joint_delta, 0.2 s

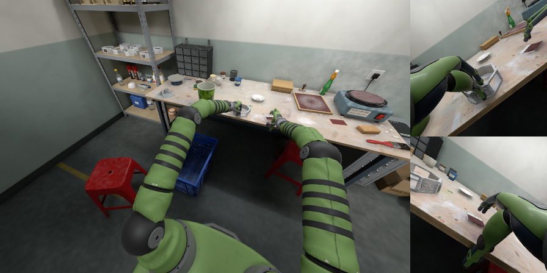R joints -11 70 -16 54 -13 -11 6, 987 -115 10, 53 9 -84, 83 14 54, 118, tips 15 -28 141, 23 110 144, 6 110 144. L joints -2 64 1 55 -24 1 0, 968 142 32, 43 -10 -90, -87 21 -44, 3, tips 18 -32 146, 24 -50 145, 6 -51 143. Torso joints 288. Camera 50 32 664, 65 27 -71, 39 -92 0

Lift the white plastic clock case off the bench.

Ri500500500 L506496513502495505493497t501490499i498509496m500506497
